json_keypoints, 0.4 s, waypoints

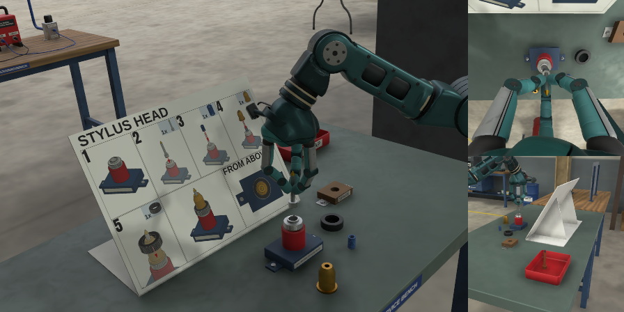R 477 398 1006, -1 0 -100, -53 -85 0, 2, tips 0 -9 152, 9 5 152, -8 5 152. Camera -39 997 1448, 67 -60 -43, -69 -71 -8
{"arm": {"points": [477.6, 397.9, 1126.0, 482.9, 407.0, 1006.0, 471.1, 388.3, 1006.1], "thumb": [0.0, -8.8, 151.6], "index": [8.9, 5.1, 151.6], "middle": [-7.9, 4.5, 151.9]}}

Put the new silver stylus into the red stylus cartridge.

{"arm": {"points": [475.6, 402.4, 1125.9, 480.4, 411.4, 1005.9, 469.8, 394.4, 1005.9], "thumb": [0.0, 5.0, 144.2], "index": [-8.1, -4.8, 139.8], "middle": [10.1, -5.9, 139.5]}}
